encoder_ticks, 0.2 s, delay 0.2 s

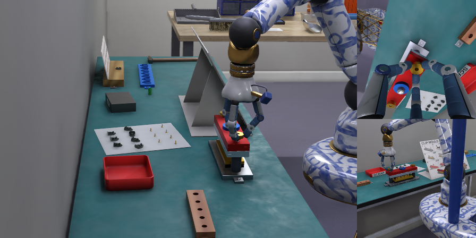R joints 24 25 54 98 -21 68 44, 483 134 117, 0 0 -100, 99 -14 0, 23, tips 0 -20 145, 17 10 145, -17 8 145. Torso joints 399. Base. Camera 941 1386 623, -22 -92 -34, -97 23 2
2320,2331,2662,3160,1804,2824,2546,23,0,-20,145,17,10,145,-17,8,145,399,0,0,2048

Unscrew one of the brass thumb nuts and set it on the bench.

2399,2399,2803,3158,1711,2859,1992,8,0,-12,142,5,3,139,-3,2,138,399,0,0,2048
